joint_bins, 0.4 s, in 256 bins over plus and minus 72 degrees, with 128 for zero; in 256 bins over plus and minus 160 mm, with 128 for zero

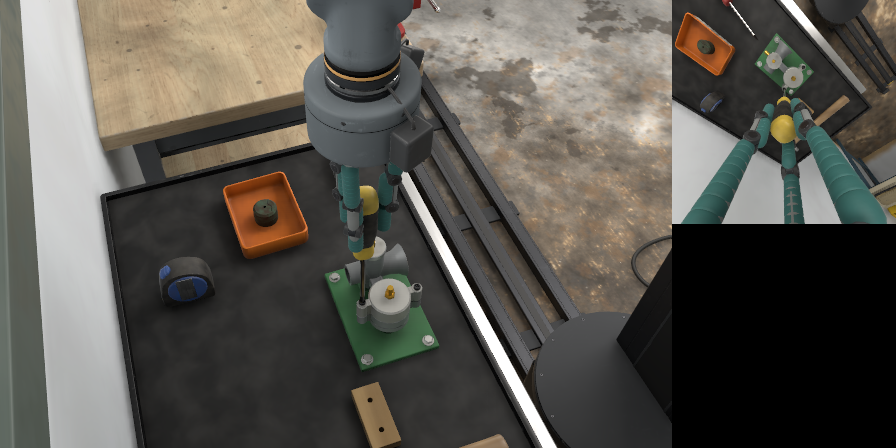R joints -5 3 50 53 -28 93 -109, 691 29 1205, -1 0 -100, -99 11 1, 31. Torso joints 984. Base. Camera 850 456 1775, -18 -60 -78, -95 32 -2

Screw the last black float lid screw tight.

120 139 129 126 128 129 214 1 128 128 128 128
